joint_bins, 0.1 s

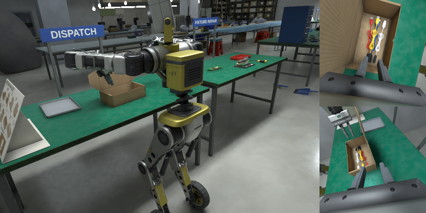R joints 88 46 -83 61 133 -75 -72, 577 -215 231, 12 76 -64, 99 -16 0, 40. L joints 95 38 -99 89 108 -68 -43, 497 104 149, 1 -37 -93, -100 0 -1, 27. Torso joints 380. Base. Camera -732 777 552, 68 -61 -40, -68 -73 -4

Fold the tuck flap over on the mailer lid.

128 128 128 128 128 128 128 93 134 135 134 132 130 123 127 93 128 128 128 128
